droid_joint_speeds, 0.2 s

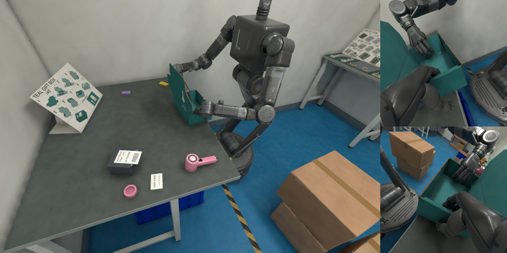R joints 26 21 -30 85 67 -91 -63, 380 -111 835, -15 -3 -99, -9 100 -1, 28, tips 15 26 123, 21 66 125, 4 72 124, -12 72 121, -28 69 110. L joints 16 26 -25 92 71 -84 -56, 349 125 825, -21 -9 -97, -12 99 -7, 55, tips 15 -8 125, 21 -79 126, 4 -78 126, -12 -78 121, -28 -76 109. Torso joints 390. Base. Camera 735 919 1569, -25 -69 -68, -94 33 2

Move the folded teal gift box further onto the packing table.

[-0.04, 0.03, 0.10, -0.05, 0.16, 0.01, -0.13, 0.89, 0.002, 0.016, -0.002, 0.000, -0.013, 0.000, 0.000, -0.010, 0.000, 0.000, -0.006, 0.000, 0.000, -0.007, 0.000, -0.01, 0.00, 0.01, 0.01, 0.00, 0.00, 0.05, 0.51, 0.000, -0.011, 0.000, 0.000, 0.017, 0.000, 0.000, 0.016, 0.000, 0.000, 0.015, 0.000, -0.001, 0.016, 0.000, 0.000, 0.000, 0.000, 0.00]
